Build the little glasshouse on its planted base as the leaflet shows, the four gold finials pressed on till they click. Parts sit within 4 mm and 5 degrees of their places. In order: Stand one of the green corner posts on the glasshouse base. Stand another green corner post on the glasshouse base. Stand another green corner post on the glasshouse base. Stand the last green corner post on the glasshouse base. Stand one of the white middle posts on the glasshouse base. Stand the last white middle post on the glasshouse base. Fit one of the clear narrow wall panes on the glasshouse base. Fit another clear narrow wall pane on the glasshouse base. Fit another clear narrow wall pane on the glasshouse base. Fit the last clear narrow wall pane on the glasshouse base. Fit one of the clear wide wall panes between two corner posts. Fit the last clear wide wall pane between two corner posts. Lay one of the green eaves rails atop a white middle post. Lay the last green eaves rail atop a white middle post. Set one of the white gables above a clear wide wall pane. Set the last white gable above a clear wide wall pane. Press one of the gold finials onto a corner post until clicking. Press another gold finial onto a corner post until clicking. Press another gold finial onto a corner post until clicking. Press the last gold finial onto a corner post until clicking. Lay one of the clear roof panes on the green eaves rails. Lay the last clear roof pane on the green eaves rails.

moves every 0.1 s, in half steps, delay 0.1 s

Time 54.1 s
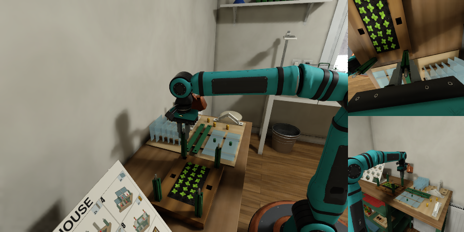C528 R503623423500600500410500543019

hold
hold
R503498501
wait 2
R503506501
R503516501
R503524501
R503528501
R503532501
R502536499
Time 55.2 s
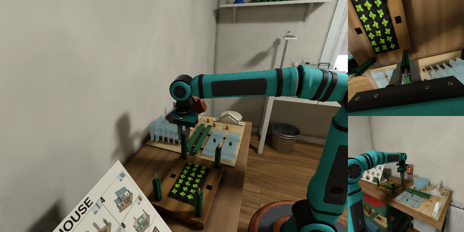C528 R503627423500600500410500543019

R503532501
R502522499
hold
hold
hold
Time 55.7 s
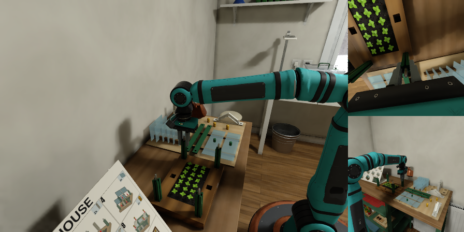C528 R503633423500600499410500543019

R503500501500500500513
hold
hold
hold
R502490499
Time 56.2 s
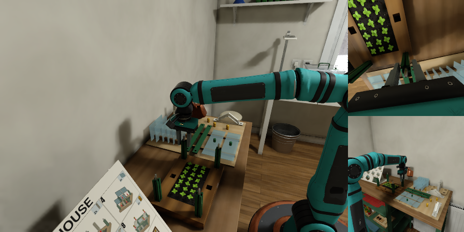C528 R503633423500600500410500543032

R502478499
R501452502
R503420505
R503404530
R507410565
